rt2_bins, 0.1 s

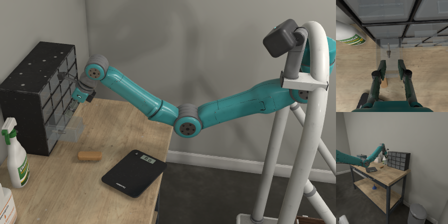R 1148 87 193, 49 0 -87, -1 -100 0, 31. Camera 624 1345 1132, 10 -81 -58, -99 -15 4

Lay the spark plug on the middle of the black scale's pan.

0 131 130 123 128 128 128 173
